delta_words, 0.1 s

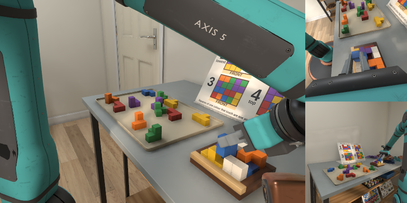R 158 223 367, -41 64 65, 85 0 53, 20. Camera 321, 0 35 94, 100 0 0

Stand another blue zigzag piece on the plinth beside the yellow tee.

R down 8 near 1 close 20
